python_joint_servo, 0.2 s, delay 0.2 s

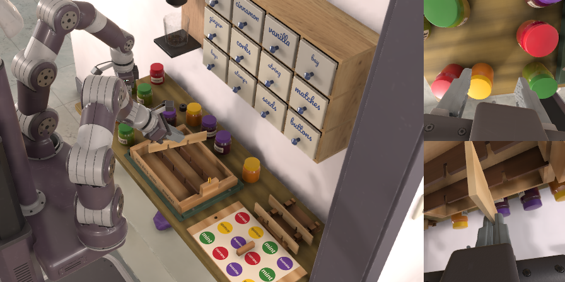R joints -47 -6 50 101 99 -39 132, 421 -1 120, 70 -16 -70, 26 96 5, 4. L joints 12 11 15 113 0 41 -32, 387 261 108, 0 0 -100, -35 -94 0, 65. Torso joints 548. Base. Camera -298 -1073 1357, 45 56 -70, 81 -59 4
right.servo_j([-0.825, -0.099, 0.866, 1.770, 1.736, -0.677, 2.305])
right.gripper.move(0.004)
left.servo_j([0.213, 0.186, 0.268, 1.976, -0.006, 0.707, -0.563])
left.gripper.move(0.065)
torso.move(0.548)
base.move(0.000, 0.000, 0.000)

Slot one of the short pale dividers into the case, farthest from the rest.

right.servo_j([-0.842, -0.111, 0.909, 1.806, 1.492, -0.577, 2.358])
right.gripper.move(0.000)
left.servo_j([0.214, 0.178, 0.281, 1.967, -0.005, 0.711, -0.564])
